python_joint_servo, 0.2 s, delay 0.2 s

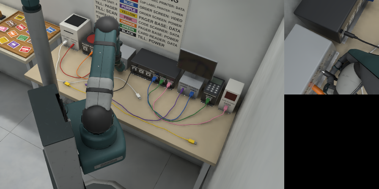R joints -62 53 99 -1 125, 340 569 887, -11 84 -53, 53 -40 -75, 0, tips 18 36 105, 19 55 107, 6 45 63. Torso joints 711. Base. Camera -119 -630 2039, 33 59 -74, 90 -42 6
arm.servo_j([-1.083, 0.917, 1.732, -0.016, 2.182])
arm.gripper.move(0.000)
arm.move_thumb(0.018, 0.036, 0.105)
arm.move_index(0.019, 0.055, 0.107)
arm.move_middle(0.006, 0.045, 0.063)
torso.move(0.711)
base.move(0.000, 0.000, 0.000)

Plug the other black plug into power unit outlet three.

arm.servo_j([-1.100, 0.893, 1.799, -0.057, 2.186])
arm.move_thumb(0.021, 0.046, 0.101)
arm.move_index(0.021, 0.044, 0.100)
arm.move_middle(0.006, 0.045, 0.062)
